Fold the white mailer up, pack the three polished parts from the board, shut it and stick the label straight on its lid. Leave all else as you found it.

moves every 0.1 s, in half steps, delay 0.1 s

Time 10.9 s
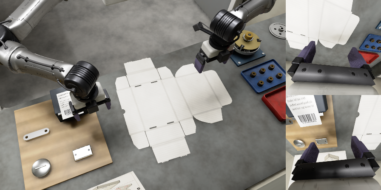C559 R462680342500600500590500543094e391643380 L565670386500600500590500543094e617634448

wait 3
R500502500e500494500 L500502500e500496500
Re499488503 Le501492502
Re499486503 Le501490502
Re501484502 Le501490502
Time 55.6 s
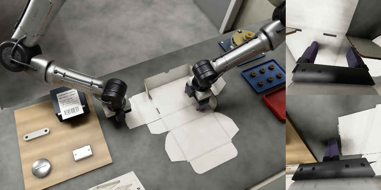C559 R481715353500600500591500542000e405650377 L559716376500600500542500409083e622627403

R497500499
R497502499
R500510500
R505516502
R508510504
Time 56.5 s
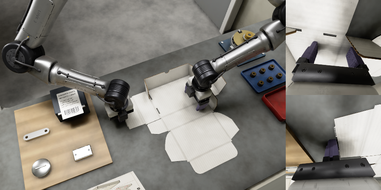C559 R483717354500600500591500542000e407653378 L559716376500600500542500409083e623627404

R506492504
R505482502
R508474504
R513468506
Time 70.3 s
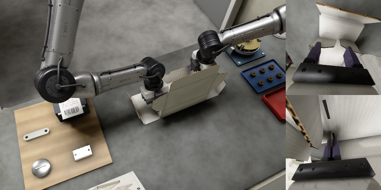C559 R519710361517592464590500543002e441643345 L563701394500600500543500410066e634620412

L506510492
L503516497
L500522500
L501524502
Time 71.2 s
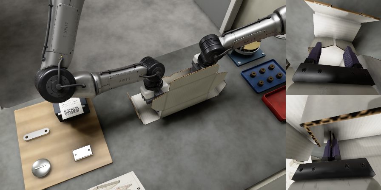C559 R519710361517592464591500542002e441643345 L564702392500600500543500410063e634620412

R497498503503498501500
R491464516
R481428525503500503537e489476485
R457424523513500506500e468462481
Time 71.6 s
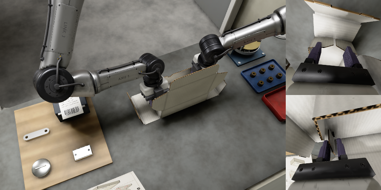C559 R518702364517592465590500543031e439641343 L564702392500600499543499410064e634620411

R432440512520500510500e442452486
R415470491525500512500e423442492
R411494473528500514500
R407504464529500516500
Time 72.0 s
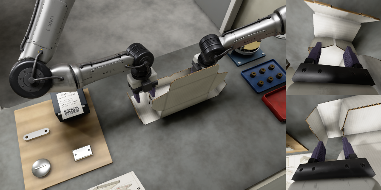C559 R501694363509598482590499543050e423629342 L564702392500600499543499410064e634620412

R412510465528500514500
R428530469523500511500
R448556478515500507500
R476578491508500504500
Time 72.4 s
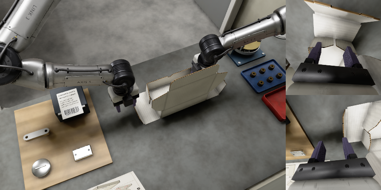C559 R486701356501600499590500543050e412622345 L564702392500600499543499410064e634620412

R493584498e522532503
R501560502
R501530502
hold
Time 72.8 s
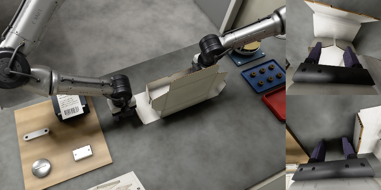C559 R485715356500600500590500543050e415627345 L564702392500600499543499410064e634620411

R500502500
hold
hold
R503510501501502502500
R507518502
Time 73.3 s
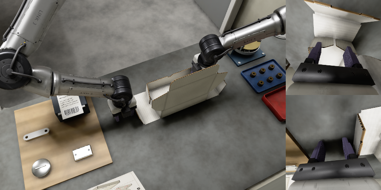C559 R486715356500600500590500543050e416628345 L564702392500600499543499410064e634620412

R512514504
R515508506
R518508509
R517508507
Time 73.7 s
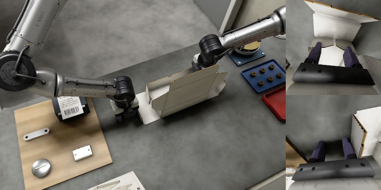C559 R489716358501600500591499542049e419630345 L564702392500600499543499410064e634620412

R508504504
R505496502
R508484504502500499500
R510474505504500492500
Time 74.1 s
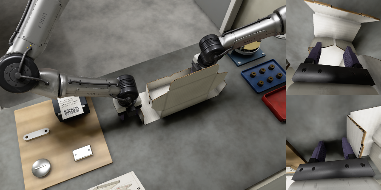C559 R491715358500600500591500542049e419630345 L564702392500600500543500410064e634620411

R512472504507500483500
R517472507511500475500
R523474511513500470500
R530478513514500468500e478482503
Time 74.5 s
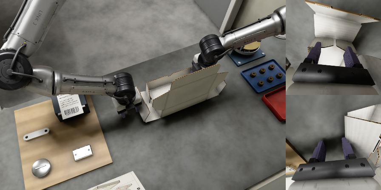C559 R492710359513599506590486542047e414627346 L563702392500600501543501410067e634620411

R532482514514500468500
R532486514513500470500
R533492516512500473500
R533496516512500475500
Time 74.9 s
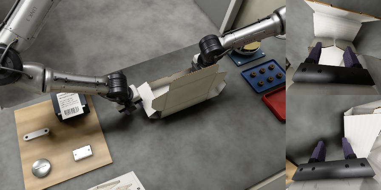C559 R498706361534593516584462539049e410624347 L563702392500600500543500410063e634620411

R533500516511500475500
R531504517509500478500
R529502516512500475500
R524498515516500471500
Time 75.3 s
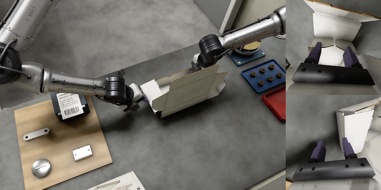C559 R504704364551583524575444535050e410625348 L563702392500600499543499410064e634620411

R527496516515500470500
R530496515512500473500
R535498516506500485500e525510487
R538500519
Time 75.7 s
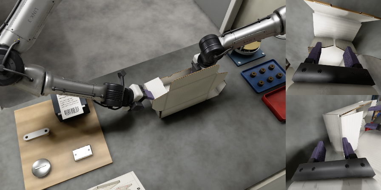C559 R510704367567568531561426528050e413626346 L563702392500600499543499410064e634620411

R541500520499500503500
R543502521498498507500
R534504520493498517500
R522504516488498527500
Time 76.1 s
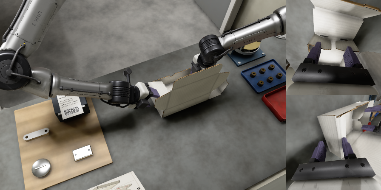C559 R517703370563572529565431531050e417631346 L564702392500600500543500410067e634620411

R509506508484500535500
R500502500483502536490
R497504499482502534500
R493508498481502530482
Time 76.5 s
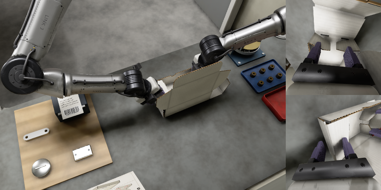C559 R519704371542589519580454537050e424636346 L564702392500600500543501410066e634620411

R490508497483502525500
R490508497487500519500
R484512495487500519500
R483516493484500520495e525506494
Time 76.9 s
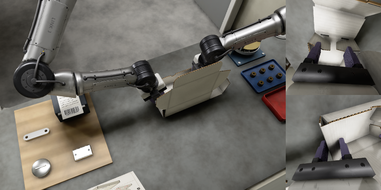C559 R519704371531594511586467540035e429638345 L564702392499600500543501410066e634620411

R483520493479502526500e536510494
R481524494472502529492e544520498
R479532494466504524500
R476540491462504519490
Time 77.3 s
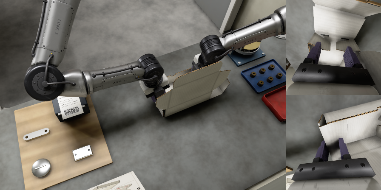C559 R519702371517598493590487542031e437640343 L564702392499600500543501410066e634620411

R474550492465504514500
R471558491469502508487
R494500502500500500500 L494502502500500500500
hold
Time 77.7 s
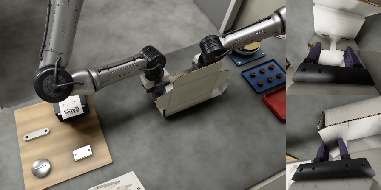C559 R519702372518597481591491541030e437643345 L564702392499600500543501410066e634620411

R495504498499498504510
R498506501498498505500
hold
hold
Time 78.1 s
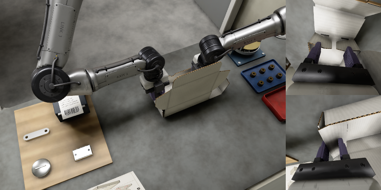C559 R519702371517597484591491541038e438643345 L563702392500600500543500410067e634620411

R499502503499498503492 L499504503
hold
hold
hold
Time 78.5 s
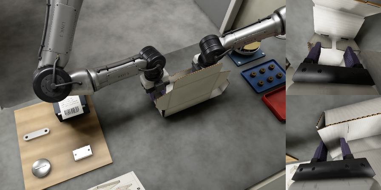C559 R519702372516597484590492542036e438643345 L563702392500600500543500410066e634620411

hold
R500504500
R505506502503498501500
R511508502505496502500
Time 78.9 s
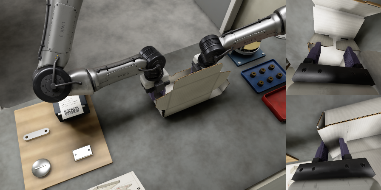C559 R519702372516597484590492542034e439643345 L563702392500600500543500410066e634620411

R512510504505496502500
R510510503503498503500
R505512502503498503500e509498497
R501514502e506496498
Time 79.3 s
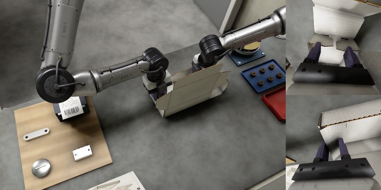C559 R521704372514598488590493543031e442643344 L563702392500600500543500410067e634620411

R498516501503500501500
R498514501501500504500
R500508500
hold
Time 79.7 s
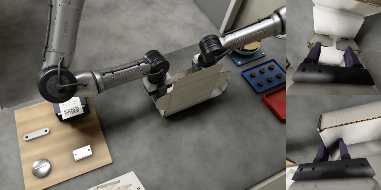C559 R521706372512599489590494543031e442643344 L563702392500600500543500410067e634620411

hold
R498508501491500503494
R496514501484502508490
R496518501480502505500
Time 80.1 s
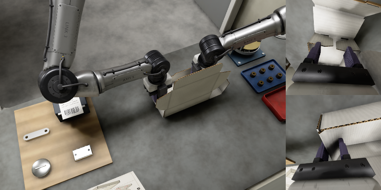C559 R520707372509598483590499543031e444645345 L563702392500600500543500410067e634620411

R496520499478500499487
R493522498484500497500
R494524500493500498500
R496532501
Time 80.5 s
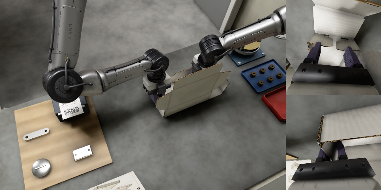C559 R520710372511595471591502542020e444647348 L563702392500600500543500410067e634620411

R496532501
R497522503
R497520503498500501497
hold
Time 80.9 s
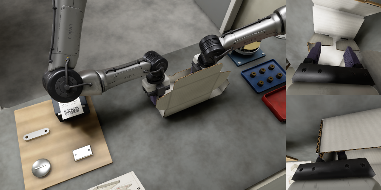C559 R519712372511595472591502542020e444648348 L563702391500600500543500410066e634620411

hold
hold
hold
hold
hold
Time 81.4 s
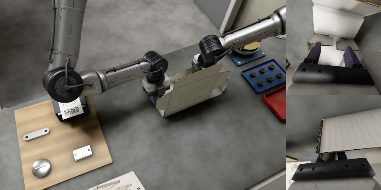C559 R519713372510595472591502542020e444648348 L563702391500600500543500410066e634620411

R494514500
R491510499497498499490
R490510497497498499490
R493510498498498501491
R493510498496498501492e503498497
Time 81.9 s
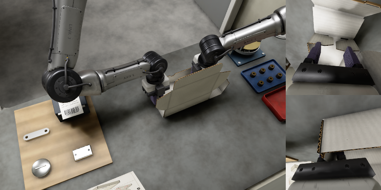C559 R519713371511595472591502542015e443648348 L563702392500600500543500410066e634620411

R494510500496498501492
R494510500498498501493
R496510499498498501493
hold
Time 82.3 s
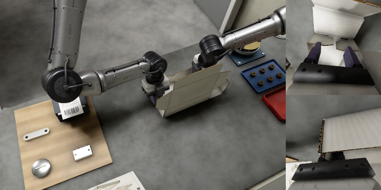C559 R519713371511595472591502542013e444647348 L563702392500600500543500410066e634620411

hold
hold
hold
hold
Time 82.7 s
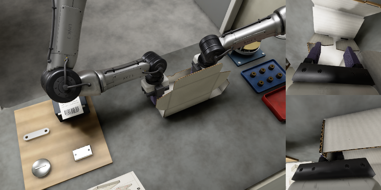C559 R519713371511595472591501542012e443647348 L563702392500600500543500410066e634620411

R498506501
R498504501
R498502501
hold
